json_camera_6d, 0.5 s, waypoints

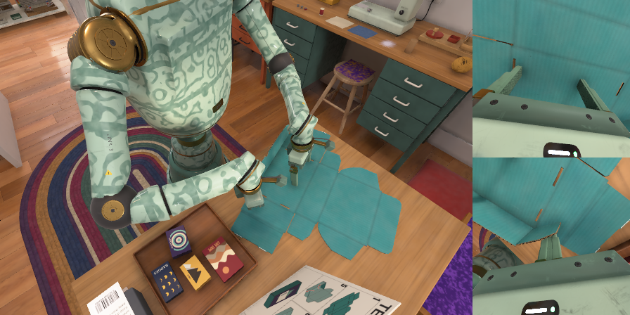R 54 127 781, 15 46 88, 22 85 -48, 0. L 230 44 887, 17 68 71, -51 68 -52, 110. Base. Camera 746, 0 -61 -79
{"right": {"position": [0.054, 0.127, 0.781], "rotation": [0.963, -0.267, -0.022, 0.224, 0.847, -0.483], "gripper": 0.000}, "left": {"position": [0.230, 0.044, 0.887], "rotation": [0.843, 0.273, -0.464, -0.510, 0.682, -0.525], "gripper": 0.110}, "base": [0.000, 0.000, 0.000]}

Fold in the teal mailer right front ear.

{"right": {"position": [0.096, 0.094, 0.800], "rotation": [0.983, 0.071, -0.172, -0.140, 0.889, -0.435], "gripper": 0.000}, "left": {"position": [0.229, 0.049, 0.894], "rotation": [0.847, 0.279, -0.452, -0.506, 0.682, -0.528], "gripper": 0.110}, "base": [0.000, 0.000, 0.000]}
